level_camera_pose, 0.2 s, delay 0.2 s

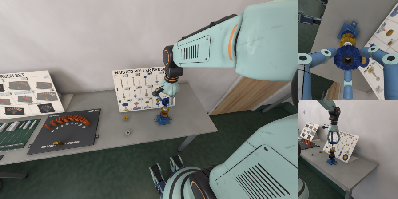R 96 423 345, 1 100 -1, -14 1 99, 53, tips 0 -34 146, 29 17 146, -31 18 146. Base. Camera 634, 0 77 64, 100 0 0
R524606336501600499486501599053t500500500i500500500m500500500 B500500500

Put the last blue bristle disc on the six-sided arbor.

R524612336501600500486501599038t500509497i488493496m513493496
